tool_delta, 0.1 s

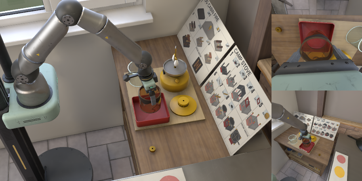R 4 1261 1119, 10 99 3, -30 0 96, 103. Base. Camera 2209, -4 74 67, 100 5 0

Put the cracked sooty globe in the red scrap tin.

R501500505500500500497 B500500500
